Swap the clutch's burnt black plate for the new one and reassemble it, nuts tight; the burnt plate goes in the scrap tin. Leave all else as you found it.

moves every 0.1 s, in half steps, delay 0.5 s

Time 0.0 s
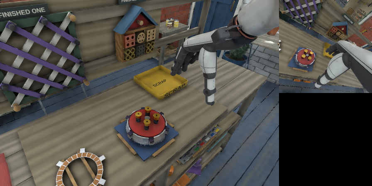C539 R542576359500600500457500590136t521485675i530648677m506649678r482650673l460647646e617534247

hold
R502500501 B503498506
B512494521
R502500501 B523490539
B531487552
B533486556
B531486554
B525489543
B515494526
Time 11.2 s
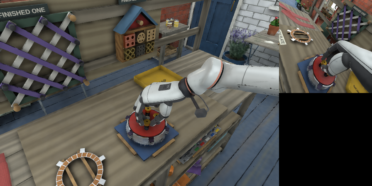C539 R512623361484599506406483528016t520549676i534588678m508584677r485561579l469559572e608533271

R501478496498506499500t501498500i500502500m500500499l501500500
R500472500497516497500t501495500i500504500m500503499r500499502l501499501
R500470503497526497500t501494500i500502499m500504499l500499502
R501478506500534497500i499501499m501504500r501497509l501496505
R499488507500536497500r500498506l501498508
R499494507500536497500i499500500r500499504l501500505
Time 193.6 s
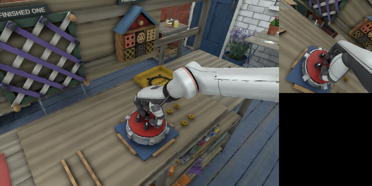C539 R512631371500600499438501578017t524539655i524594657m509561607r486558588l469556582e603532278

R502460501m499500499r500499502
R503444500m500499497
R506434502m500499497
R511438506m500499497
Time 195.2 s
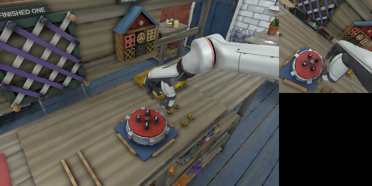C539 R522614378500600500436500577016t524540655i524593657m509562606r486557594l470555584e607533273

hold
R502500501
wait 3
Rt500499502i500502503m500500501
Rt500491511i499513513m499501512
R501500498t499473521i502532521m498520548
Rt498455519i507545516m499551566
Rt500457509i505536506m500581553
Rt498474500i507519499m502558524
Rt498489497i505507498m502534502
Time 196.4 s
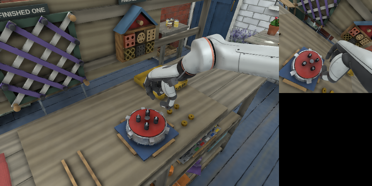C539 R522614378500600500436500577018t524539656i524595659m509562607r486557594l470555584e607533273

Rt498496499m501514499
hold
Ri500501500m500504500
hold
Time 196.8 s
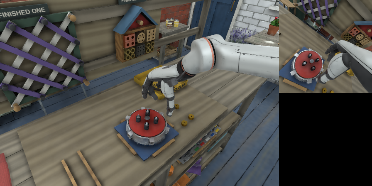C539 R522614378500600500436500577124t523491677i529644678m507627678r486557594l470555584e607533273

R507500501t500506502i500489502m500495500
R517500501t500512501i500484501m500489499
R532500503t500515501i500487500m500489500
R547502503t500511500i500490500m500488500
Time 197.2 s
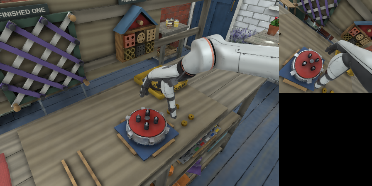C539 R522614378500600500436500577136t521484675i534649677m509649678r486557594l470555584e607533273

R563504506t500510500i500489500m500487500
R577506507t500512500i500488500m500488500
R583514509t500511500i500489500m500488500
R582526508t500510500i500488500m500488500
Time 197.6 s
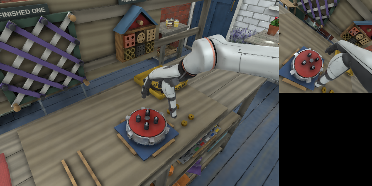C539 R524614378500600500436500577129t521491677i534638679m509643678r486557594l470555584e607533273

R572540508t500510500i500488500m500488500
R555552506t500509500i500488500m500488500
R539556504t500509500i500488500m500488500
R529552503501500498500t500509500i500488500m500488500
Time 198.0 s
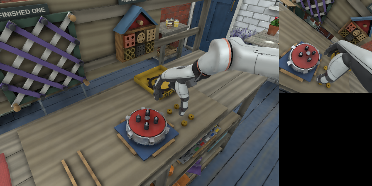C539 R539616380499600500436499577094t521509677i534622678m509626678r486557594l470555584e609533266

R520546501t500510500i500489500m500488500
R513540500t500510500i500494500m500490500
R506528499t500511500i500497500m500495500
R503518500t500501500i500498500m500499500
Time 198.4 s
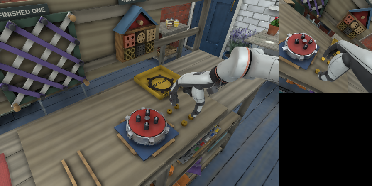C539 R552624381499600500436500577070t521519677i534608678m509612678r486557594l470555584e608534264

R500510500t500506499i500496499m500496499r500501498l501500499
R500506500t500504500i500500499m500499500r500501500l501500500
Rt500507499i500498499m500498499r500500499
Rt500501500i500502500m500501500r500500501l500500501
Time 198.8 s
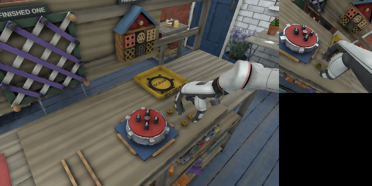C539 R556635381500600500436500577041t521532677i534594678m509596678r486557594l470555584e606533266

Ri500501501
Ri500502501m500501501
hold
R501504498
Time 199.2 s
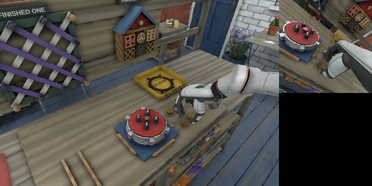C539 R557637381500600500437500577032t522539677i534592677m509593678r486557593l470555584e606533267

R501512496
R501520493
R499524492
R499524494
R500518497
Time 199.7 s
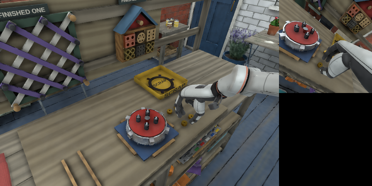C539 R557637381500600500437500577033t521539676i534594678m509594678r486557594l470555585e606533267

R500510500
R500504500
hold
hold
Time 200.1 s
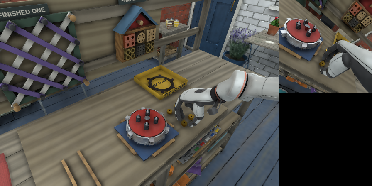C539 R556642380500600500437500577033t521539676i534594678m509594678r486557594l470555585e606533268

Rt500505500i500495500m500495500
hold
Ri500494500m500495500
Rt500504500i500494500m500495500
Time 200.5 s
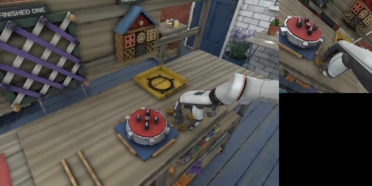C539 R556644380500600500437500577033t521539676i534594678m509594678r486557594l470555585e606533269

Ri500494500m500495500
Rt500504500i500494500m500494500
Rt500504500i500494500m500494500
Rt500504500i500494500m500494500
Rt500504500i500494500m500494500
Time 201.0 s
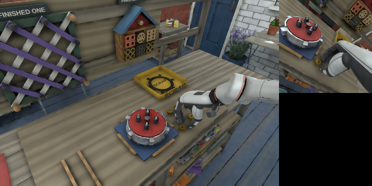C539 R556644380500600500437500577021t522544676i534587678m509588678r486557594l470555585e606533269

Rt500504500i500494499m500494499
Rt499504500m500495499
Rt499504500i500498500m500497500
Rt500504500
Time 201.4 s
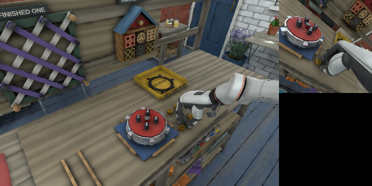C539 R556644380500600500437500577009t522549676i534579679m509580678r486557594l470555585e606533269

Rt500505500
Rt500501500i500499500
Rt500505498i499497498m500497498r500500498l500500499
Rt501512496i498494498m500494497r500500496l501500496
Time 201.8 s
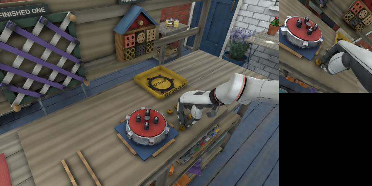C539 R556644380500600500437500577000t521554677i534574678m509574678r486557594l470555585e606533269

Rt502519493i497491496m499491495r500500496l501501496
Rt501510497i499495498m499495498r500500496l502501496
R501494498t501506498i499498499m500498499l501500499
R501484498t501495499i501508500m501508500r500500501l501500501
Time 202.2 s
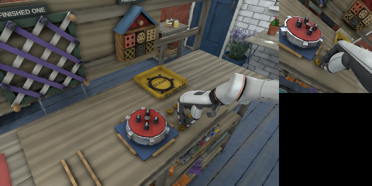C539 R556644380500600500437500577000t521557677i534573678m509573678r486557594l470555585e606533269

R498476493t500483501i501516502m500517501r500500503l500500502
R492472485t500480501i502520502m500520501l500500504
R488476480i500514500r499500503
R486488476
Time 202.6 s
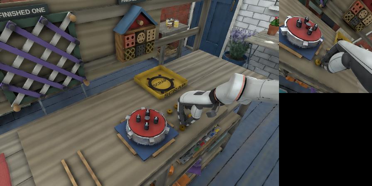C539 R556644380500600500437500577000t521560676i533572678m508572677r486557589l471556580e606533269

R488500477r500500502
R490504484r500500501
R495504491
hold
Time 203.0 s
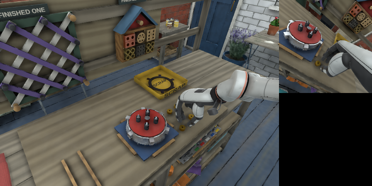C539 R555638377500600501437499577029t521541676i535592679m509592678r486557592l470556584e608534264

hold
hold
R500506497
R499514494
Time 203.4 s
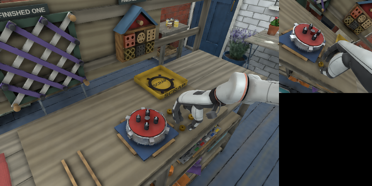C539 R553639373500600500437500577033t521539676i534593678m509593678r486557594l470556584e609534261

R498520496
R500522497
R501518498
R500510500
R500506500
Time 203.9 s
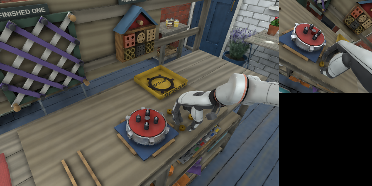C539 R552640373500600500437500577033t521539676i534593678m509593678r486557594l470556584e609534262

hold
Ri500502501
hold
hold
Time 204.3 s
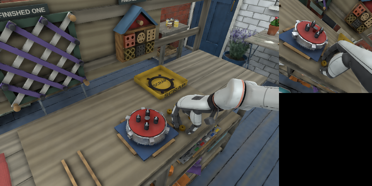C539 R552644372500600500437500577033t521539676i534592678m509593678r486557594l470556584e609534263

Rt500504500i500496500m500495500
R500500500i500495500
Ri500494500m500495500
Rt500505500i500494500m500495500
Ri500494500m500495500
Rt500504500i500494500m500495500
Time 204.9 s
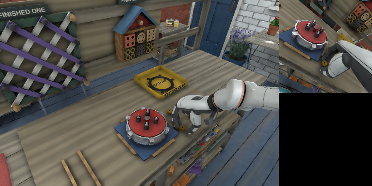C539 R552644372500600500436500577032t521539676i534592678m509593678r486557594l470556584e608534263

Rt500499500i500493500m500499500
Rt500502499i500497499m500499499
Rt501509498i499495498m500496498r500500498l500500499
Rt501518496i498493497m500492497r500500496l500500496
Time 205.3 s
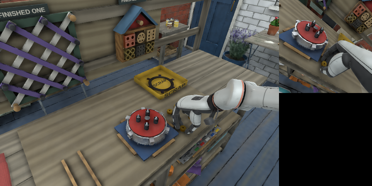C539 R552644373500600500437500577020t522544677i534585679m509586678r486557594l470556584e609534263

Rt502522494i498490496m499490496r500500496l501500496
Rt501520494i498489496r500500496l501501496
Ri498488496m499489496r500500496l501501496
Rr500501496
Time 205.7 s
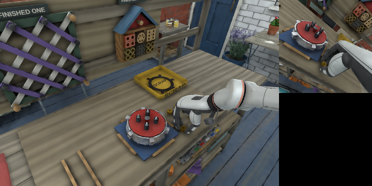C539 R552644373500600501437499577018t522544677i534583679m509584678r486557593l470556584e609534263

Rt501519494r500501496l500501497
R501498498i497489496r500501496l500501497
R501488498
R500474500500498500500r500501497l500501497
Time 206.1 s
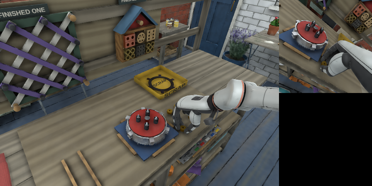C539 R552644372500600500437499577015t522547676i535582678m508584678r486557588l470557579e609534263

R497456500500494500500
R490440500498488499500r499502498l500501498
R475430492498478499500
R459424490500468500500
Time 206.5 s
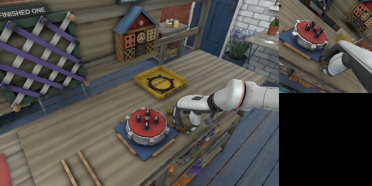C539 R552643372500600500437500577015t522546676i534582678m508583678r486558583l470558575e609534262

R446422487499462502500r500502498
R436426483497458500500
R426442480497458500500
R420462478499460502500
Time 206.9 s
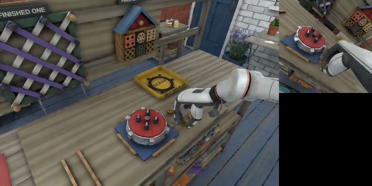C539 R551633372500600500431500573015t522546676i534582678m508583678r486559581l469559573e610534260

R418482476499462502500
R420494478497466503500
R430504481497474503500
R439508483497482503500
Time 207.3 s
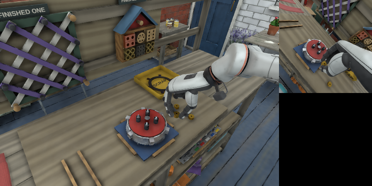C539 R536616368501600501412501547015t522546676i534582678m508583678r486561579l469559572e609534265

R455512486499490504500
R469516490500494503500
R482516493
R491512498
